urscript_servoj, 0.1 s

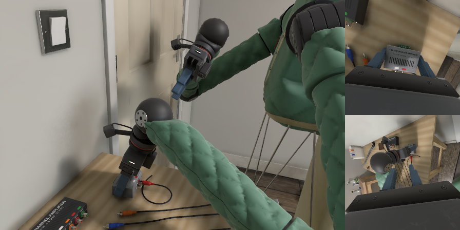R joints 51 -3 -70 129 -147 95 -82, 411 334 236, 29 66 -69, 21 -75 -63, 34. L joints -21 50 15 137 -136 91 33, 496 481 24, 35 5 -93, 13 -99 0, 79. Torso joints 658. Camera 223 994 473, 26 -88 -41, -95 -31 5
servoj([0.8925, -0.0573, -1.2225, 2.2584, -2.5698, 1.6533, -1.4391]) # right
rq_move(176) # right
servoj([-0.3729, 0.8805, 0.2700, 2.3906, -2.3704, 1.5959, 0.5825]) # left
rq_move(71) # left
set_torso([0.658])

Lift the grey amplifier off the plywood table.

servoj([0.8896, -0.0652, -1.2459, 2.2264, -2.5842, 1.6382, -1.4391]) # right
servoj([-0.3561, 0.8844, 0.3039, 2.4071, -2.3160, 1.6291, 0.6034]) # left
rq_move(94) # left
